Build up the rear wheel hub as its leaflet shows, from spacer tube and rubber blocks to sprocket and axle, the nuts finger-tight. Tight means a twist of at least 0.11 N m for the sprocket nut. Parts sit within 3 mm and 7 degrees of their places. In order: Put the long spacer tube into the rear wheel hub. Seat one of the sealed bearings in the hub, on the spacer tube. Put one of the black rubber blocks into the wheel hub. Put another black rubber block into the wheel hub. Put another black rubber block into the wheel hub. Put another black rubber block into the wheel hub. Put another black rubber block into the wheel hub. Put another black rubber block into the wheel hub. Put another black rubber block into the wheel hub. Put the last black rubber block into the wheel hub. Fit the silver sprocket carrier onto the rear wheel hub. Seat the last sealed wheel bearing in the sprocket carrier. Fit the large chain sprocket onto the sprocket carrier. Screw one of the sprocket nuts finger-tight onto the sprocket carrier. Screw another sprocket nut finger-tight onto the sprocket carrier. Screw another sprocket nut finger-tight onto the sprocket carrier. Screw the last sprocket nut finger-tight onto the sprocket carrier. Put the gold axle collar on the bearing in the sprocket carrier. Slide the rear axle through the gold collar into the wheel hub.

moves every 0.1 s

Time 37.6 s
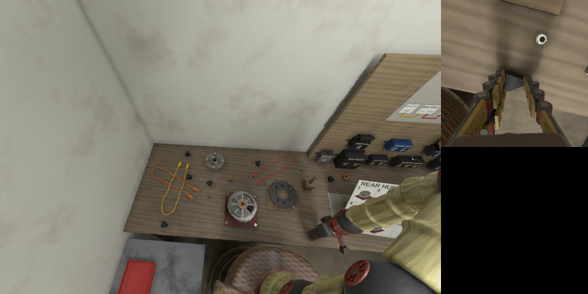C555 R615733287500600500598500519029e601562275

hold
hold
hold
hold
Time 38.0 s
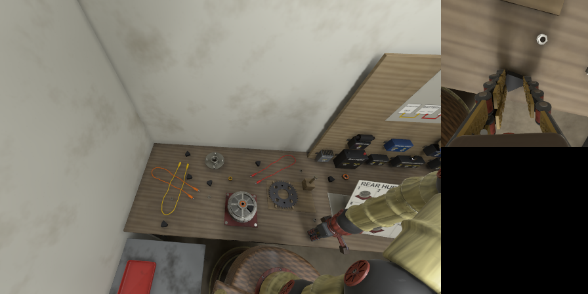C555 R615733287500600500598500519027e601562275

hold
hold
R499490500
R496480501500499500500
R483471504
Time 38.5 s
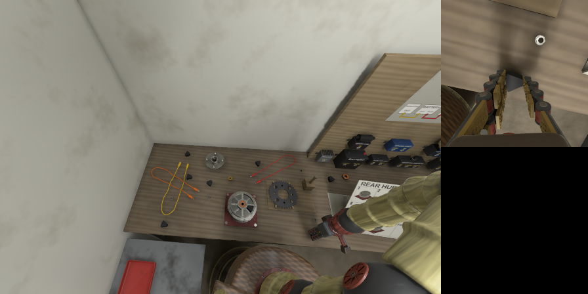C555 R613728287500600500598500520027e594556272

R469466508500498500500
R456466513
R446469515500498501500
R440474516500498501500
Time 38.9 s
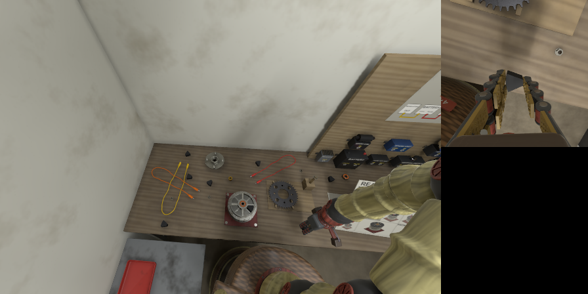C555 R597716293501600500598499522027e579547270

R439478517500498501500
R439481517500498502500
R438483518501497503500
R438484517
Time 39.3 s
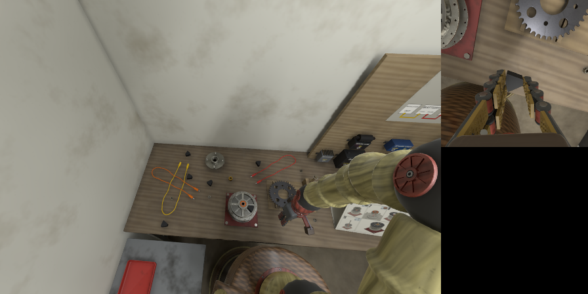C555 R572708301502600500597498525027e561541267

R438486517500498502500
R437487518500498502500
R437489518500498502500
R437492517500498503500
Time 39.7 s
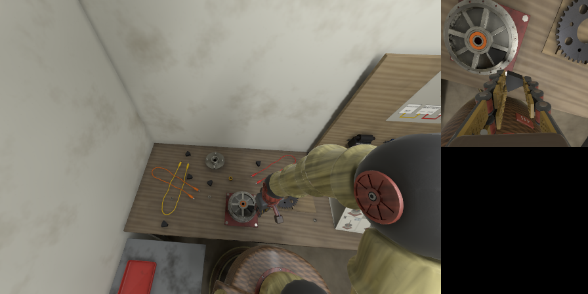C555 R545702309503600500596497528027e547539266

R439496517500497503500
R448503514
R459510511500499502500
R475513506
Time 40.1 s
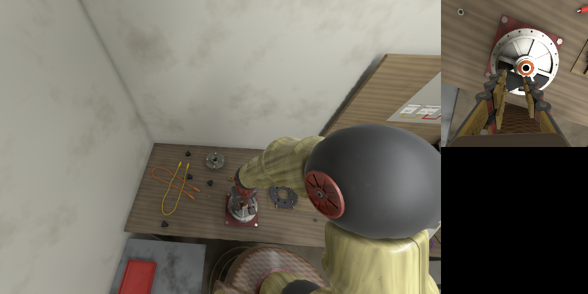C555 R523704316502600500595498530027e537541271

R489512502
R497507500
hold
hold
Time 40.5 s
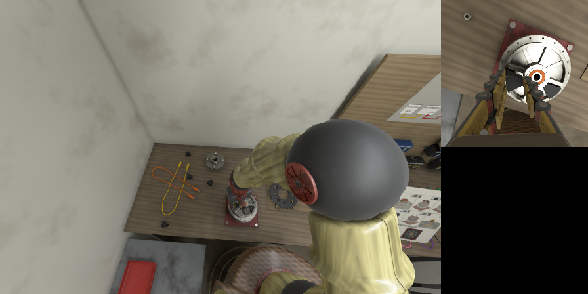C555 R519707316500600500595500530027e535544275

hold
hold
R501499499
hold
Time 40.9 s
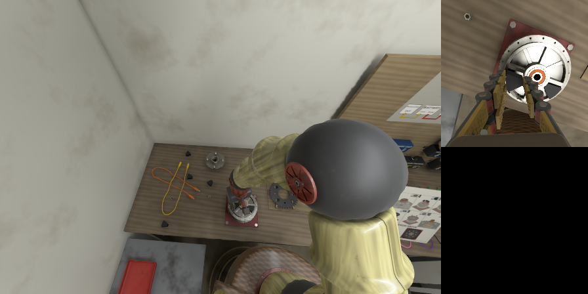C555 R520707317500600500595500531027e535544275

hold
hold
R501503498500499500500
R501507498
R500509499
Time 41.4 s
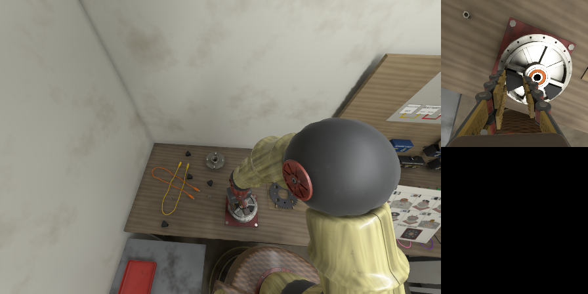C555 R520709316500600500595500531027e534545277

R500507500
R501503499
R501500499
hold
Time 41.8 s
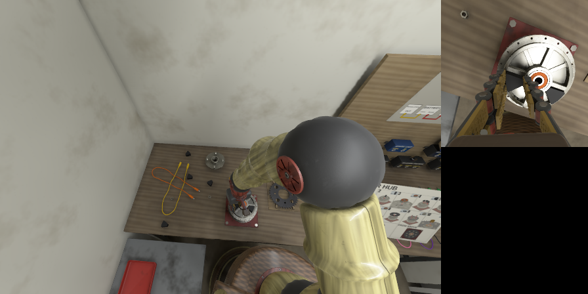C556 R520712316500600500595500531027e533547278

hold
R500498499500500500510
R500498499500500500505
hold
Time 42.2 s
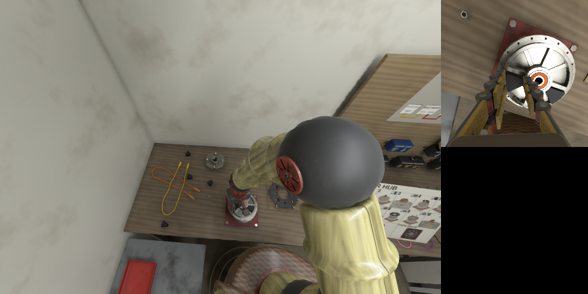C555 R519712316500600500595500531028e533547278

hold
hold
hold
hold
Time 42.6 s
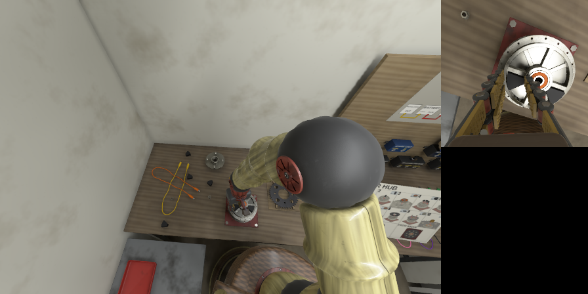C555 R519712317500600500595500531032e533547278

hold
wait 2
R500491499500499500511
R499484501500498500500
R492483509500495500500
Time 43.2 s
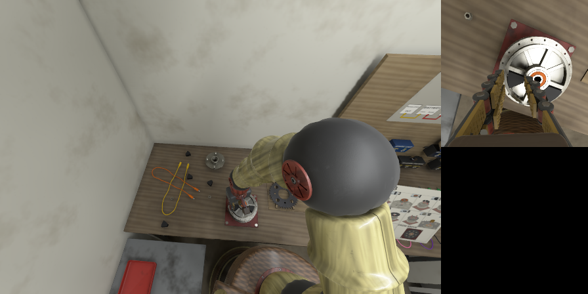C555 R519708317500600500594500534032e534545276

R484488519500492500500
R474497532500489500500
R467506540500486500500
R464514543500484501500
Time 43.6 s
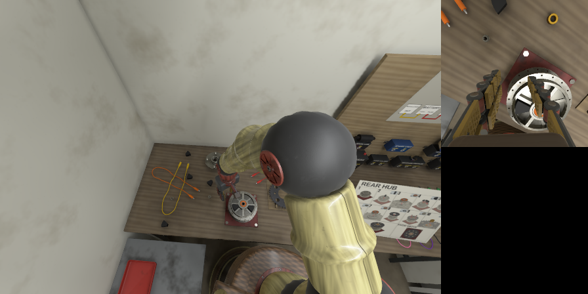C555 R507708332501600499586500550043e529548282

R464517544500484501500
R465520542501484501500
R466522540501485501500
R472523533501487501500
